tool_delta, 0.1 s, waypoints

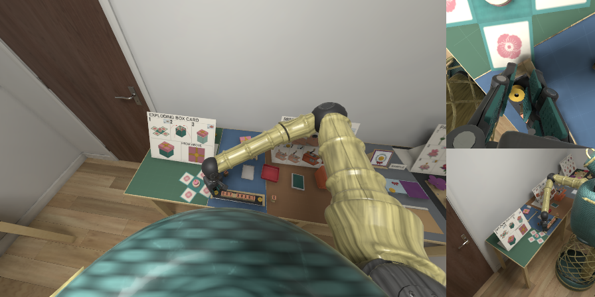R -48 774 331, 0 100 0, 82 0 58, 21. Base. Camera 819, 0 78 62, 100 0 0

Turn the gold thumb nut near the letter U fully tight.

R499500500500500500506 B500500500
